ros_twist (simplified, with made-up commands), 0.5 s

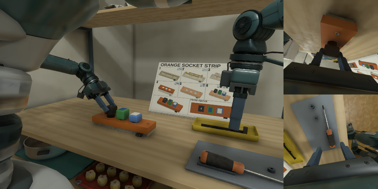R 292 -363 142, 1 6 -100, -97 24 1, 60. L 509 64 77, -16 -67 -73, 97 -22 0, 45. Base. Camera -140 -244 281, 95 25 -20, 25 -97 1

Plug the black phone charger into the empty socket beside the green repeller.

right_twist: {linear: {x: 0.000, y: 0.000, z: 0.000}, angular: {x: 0.00, y: 0.00, z: 0.00}}
right_gripper: {position: 0.060}
left_twist: {linear: {x: 0.000, y: 0.000, z: -0.035}, angular: {x: 0.00, y: 0.00, z: 0.00}}
left_gripper: {position: 0.035}
cmd_vel: {linear: {x: 0.000, y: 0.000}, angular: {z: 0.000}}
